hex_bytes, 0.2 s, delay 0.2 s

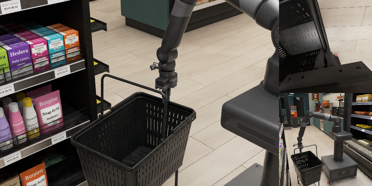R 106 865 1545, 0 100 0, 60 0 80, 11. Camera 1386, -1 47 88, 100 2 0

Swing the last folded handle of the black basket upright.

8077DF6D5800800800EA3
